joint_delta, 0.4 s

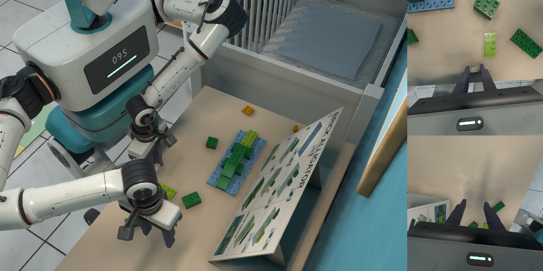R joints 99 48 -94 103 -84 92 -46, 461 -230 118, 0 0 -100, -98 -18 0, 54. L joints 112 -7 -116 112 103 -57 123, 267 -60 20, 0 0 -100, 23 -97 0, 30. Torso joints 248. Base. Camera 799 -419 977, -41 45 -79, 77 64 -4

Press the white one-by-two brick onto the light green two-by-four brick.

R501499500500500501500500 L538557524529539476517490 B500500500
